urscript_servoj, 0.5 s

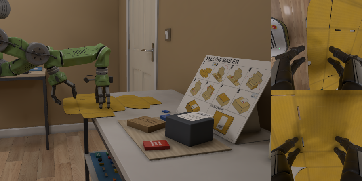R joints -15 17 40 39 39 -117 -36, 584 -66 797, 1 0 -100, 1 100 0, 100, tips 18 -58 147, 18 58 146, -18 58 147, -18 -58 146. L joints -32 -24 31 105 26 -114 -113, 414 45 807, 37 0 -93, 93 -1 37, 66, tips 18 41 147, 18 -41 147, -18 -41 146, -18 41 147. Torso joints 688. Base. Camera 350 -1451 1123, 28 94 -18, 96 -28 0
servoj([-0.2542, 0.3052, 0.6954, 0.6722, 0.6890, -2.0490, -0.6209]) # right
rq_move(52) # right
set_thumb([0.018, -0.058, 0.147]) # right
set_index([0.018, 0.058, 0.146]) # right
set_middle([-0.018, 0.058, 0.147]) # right
set_ring([-0.018, -0.058, 0.146]) # right
servoj([-0.5657, -0.4171, 0.5407, 1.8373, 0.4600, -1.9972, -1.9682]) # left
rq_move(122) # left
set_thumb([0.018, 0.041, 0.147]) # left
set_index([0.018, -0.041, 0.147]) # left
set_middle([-0.018, -0.041, 0.146]) # left
set_ring([-0.018, 0.041, 0.147]) # left
set_torso([0.688])
set_base([0.000, 0.000, 0.0000])

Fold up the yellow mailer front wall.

servoj([-0.2538, 0.3269, 0.6466, 0.6563, 0.6615, -1.9972, -0.6487]) # right
set_thumb([0.018, -0.058, 0.146]) # right
set_index([0.018, 0.058, 0.147]) # right
set_ring([-0.018, -0.058, 0.147]) # right
servoj([-0.5267, -0.3513, 0.5139, 1.7646, 0.4445, -1.9402, -2.0270]) # left
set_middle([-0.018, -0.041, 0.147]) # left
set_torso([0.686])
